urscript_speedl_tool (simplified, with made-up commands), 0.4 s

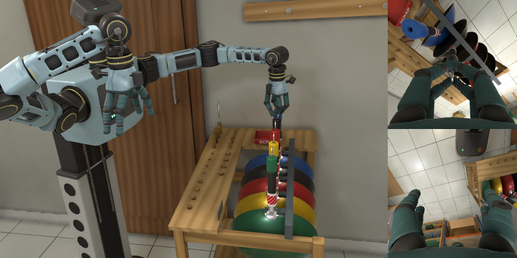R -189 354 889, 0 100 0, 46 0 89, 112, tips 19 -66 131, 19 66 131, -19 66 131, -19 -66 131. L 275 579 1411, 0 100 0, 52 0 -86, 0, tips 20 3 129, 19 -4 129, -19 -5 129, -19 4 129. Base. Camera 847, -3 40 91, 100 8 0

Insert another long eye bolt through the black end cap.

right: speedl(in_tool([0.000, -0.002, 0.000, 0.00, 0.00, 0.00]), a=5)
right: rq_move(0)
right: set_thumb([0.000, 0.000, 0.000])
right: set_index([0.000, 0.000, 0.000])
right: set_middle([0.000, 0.000, 0.000])
right: set_ring([0.000, 0.000, 0.000])
left: speedl(in_tool([0.004, -0.006, -0.001, -0.23, 0.14, -0.21]), a=5)
left: rq_move(254)
left: set_thumb([0.001, 0.036, 0.011])
left: set_index([0.000, -0.042, 0.020])
left: set_middle([0.000, -0.040, 0.019])
left: set_ring([0.000, 0.043, 0.020])
set_base([0.000, 0.000, 0.000])
